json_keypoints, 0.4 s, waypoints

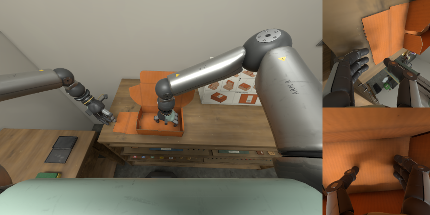R 455 -29 22, 16 -5 -99, -5 -100 4, 84, tips 0 -52 144, 23 50 147, 0 50 147, -23 51 146. L 452 298 43, -25 -51 -82, -30 -77 57, 35, tips 0 27 145, 23 -26 147, 0 -26 147, -23 -26 147. Base. Head 0 53. Camera 126 3 597, 60 0 -80, 0 -100 0
{"right": {"points": [435.8, -23.2, 140.3, 457.7, 22.5, 19.8, 452.3, -80.9, 24.2], "thumb": [0.0, -51.8, 144.5], "index": [23.0, 49.5, 146.6], "middle": [0.0, 49.5, 146.8], "ring": [-23.0, 50.8, 146.5]}, "left": {"points": [482.0, 358.8, 141.6, 443.6, 276.6, 58.3, 460.4, 318.9, 27.1], "thumb": [0.0, 27.0, 145.0], "index": [23.0, -25.8, 146.9], "middle": [0.0, -25.8, 146.8], "ring": [-23.0, -26.0, 146.7]}, "base": [0.0, 0.0, 0.000], "head": [0.001, 0.921]}

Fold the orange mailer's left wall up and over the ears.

{"right": {"points": [433.7, -28.0, 127.4, 457.4, 21.5, 8.8, 452.2, -81.8, 9.7], "thumb": [0.0, -51.0, 145.3], "index": [23.0, 49.9, 146.6], "middle": [0.0, 49.6, 146.7], "ring": [-23.0, 42.5, 149.3]}, "left": {"points": [480.7, 351.6, 122.0, 442.3, 269.2, 38.8, 459.2, 311.8, 7.4], "thumb": [0.0, 27.1, 144.9], "index": [23.0, -25.6, 147.0], "middle": [0.0, -25.7, 146.9], "ring": [-23.0, -25.8, 146.6]}}
